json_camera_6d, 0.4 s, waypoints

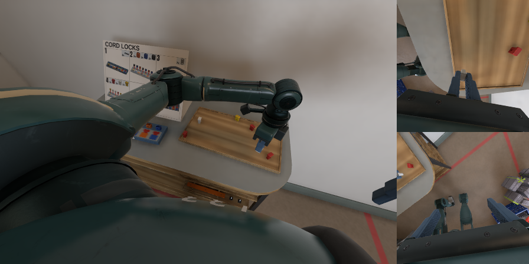R 336 129 220, 0 67 74, 77 47 -43, 110. L 214 49 535, 0 67 74, 65 -56 51, 13. Base. Head 40 48. Camera 1281, 0 -67 -74
{"right": {"position": [0.336, 0.129, 0.220], "rotation": [0.637, -0.573, 0.516, 0.771, 0.473, -0.426], "gripper": 0.110}, "left": {"position": [0.214, 0.049, 0.535], "rotation": [-0.763, -0.478, 0.434, 0.646, -0.565, 0.514], "gripper": 0.013}, "base": [0.000, 0.000, 0.000], "head": [0.690, 0.837]}

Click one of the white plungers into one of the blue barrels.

{"right": {"position": [0.336, 0.129, 0.220], "rotation": [0.637, -0.573, 0.516, 0.771, 0.473, -0.426], "gripper": 0.110}, "left": {"position": [0.070, 0.000, 0.550], "rotation": [-0.827, -0.416, 0.378, 0.562, -0.608, 0.561], "gripper": 0.000}, "base": [0.000, 0.000, 0.000], "head": [0.690, 0.837]}
